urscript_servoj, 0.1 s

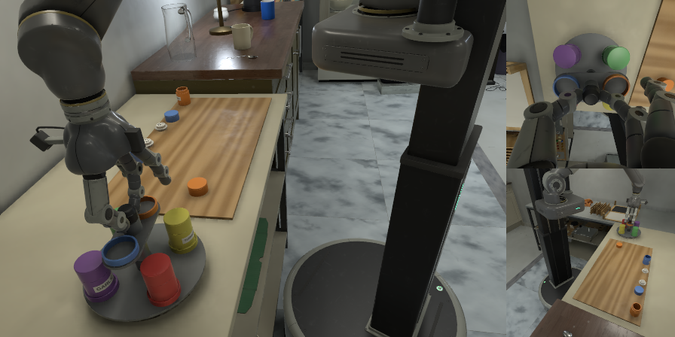R joints -75 49 -8 87 -5 51 113, 270 581 163, -1 0 -100, 46 -89 0, 25, tips 0 -24 175, 30 95 176, 0 24 177, -30 99 175. Torso joints 909. Base. Camera -182 800 533, 52 -64 -56, -81 -58 -8
servoj([-1.3122, 0.8623, -0.1325, 1.5238, -0.0792, 0.8967, 1.9692])
rq_move(214)
set_thumb([0.000, -0.024, 0.175])
set_index([0.030, 0.095, 0.176])
set_middle([0.000, 0.024, 0.177])
set_ring([-0.030, 0.099, 0.175])
set_torso([0.909])
set_base([0.000, 0.000, 0.0000])

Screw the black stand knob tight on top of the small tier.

servoj([-1.3767, 0.8712, -0.2218, 1.5207, 0.0031, 0.9117, 2.2414])
rq_move(239)
set_thumb([0.000, -0.004, 0.167])
set_middle([0.000, -0.009, 0.162])
set_ring([-0.030, 0.095, 0.177])
